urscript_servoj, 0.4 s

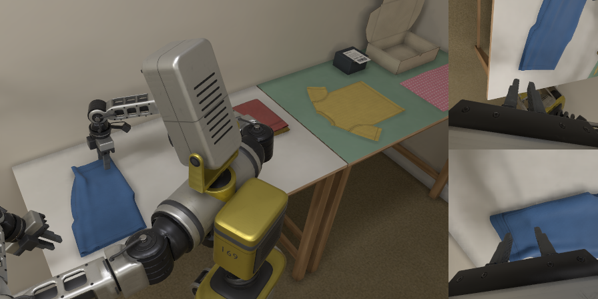R joints 85 18 -93 61 -90 81 -23, 564 -98 60, 2 7 -100, -91 40 1, 46. L joints 79 65 -84 97 119 -83 5, 399 241 110, -22 -52 -83, -34 -75 56, 18. Torso joints 391. Base. Camera -341 577 1100, 39 -63 -67, -83 -56 4
servoj([1.4841, 0.3122, -1.6167, 1.0677, -1.5747, 1.4076, -0.3998]) # right
rq_move(148) # right
servoj([1.3780, 1.1364, -1.4579, 1.6947, 2.0795, -1.4444, 0.0823]) # left
rq_move(212) # left
set_torso([0.391])
set_base([0.000, 0.000, 0.0000])

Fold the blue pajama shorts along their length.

servoj([1.4503, 0.1880, -1.5849, 0.7819, -1.5562, 1.3521, -0.5696]) # right
rq_move(155) # right
set_base([0.000, 0.000, 0.0003])
